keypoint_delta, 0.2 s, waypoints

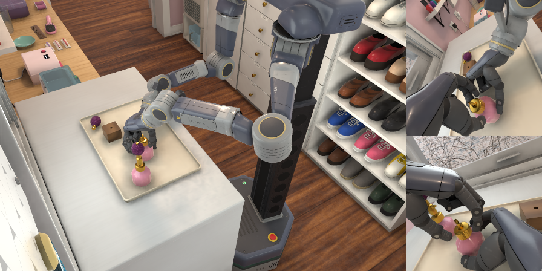R -169 902 847, 31 55 -78, -93 0 -37, 51, tips 16 13 124, 25 79 126, 7 79 125, -10 44 56, -22 42 51. L -165 857 841, 1 100 -1, 82 -1 -57, 38, tips 15 -20 124, 24 -73 126, 6 -73 125, -9 -40 66, -21 -40 59. Base. Camera 936, 2 70 71, 100 -3 0

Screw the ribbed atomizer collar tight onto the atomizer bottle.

R501503499486500495513500506t500538489i497481497m498481495r500499500l500500500 L499501501514499518489499484t500500500i500500500m500500500r500499500l500500500 B500500500
